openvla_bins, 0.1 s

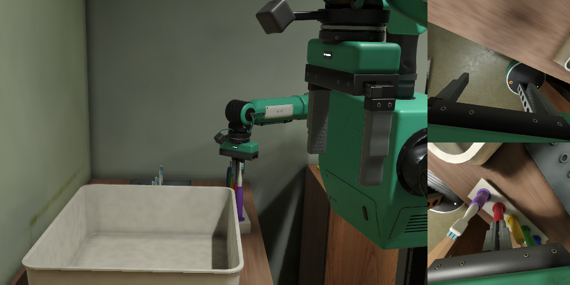R 73 113 1557, -3 97 24, -85 -15 51, 4. L 135 15 539, -3 97 23, -23 -23 94, 110. Base. Camera 606, 2 -97 -23

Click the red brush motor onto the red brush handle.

128 123 127 128 128 128 0 128 128 128 128 128 128 255 128 128 128
